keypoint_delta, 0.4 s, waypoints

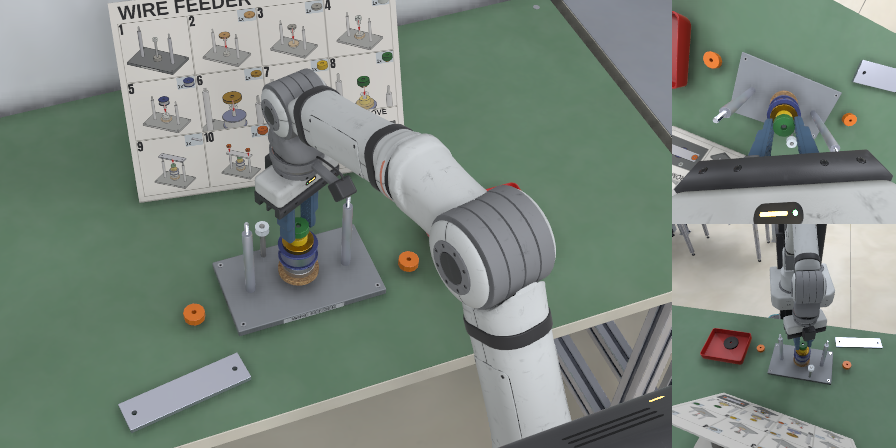R -30 1125 954, 0 100 0, -69 0 -73, 29. Camera 2099, 1 76 65, 100 -2 0

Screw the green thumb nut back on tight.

R500500500493500522506500478
